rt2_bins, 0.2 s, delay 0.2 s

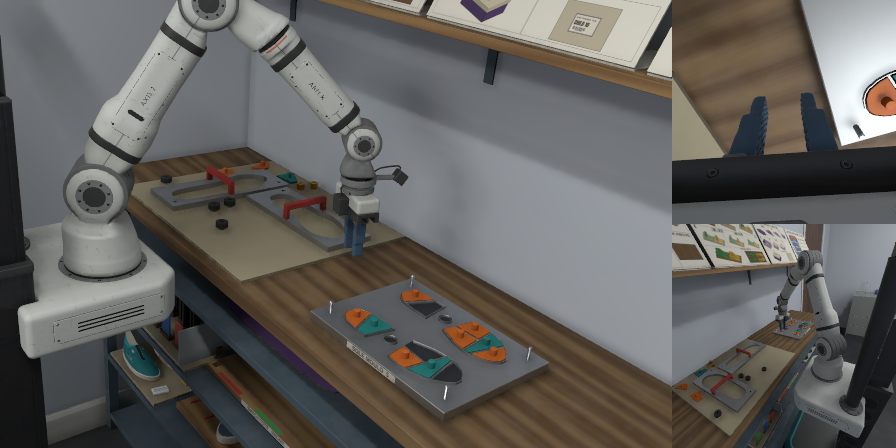R 474 -258 108, 3 -1 -100, -27 -96 0, 28. Base. Camera -442 -1271 763, 59 69 -41, 78 -62 9

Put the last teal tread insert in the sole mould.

0 145 168 128 127 124 128 189 128 128 128
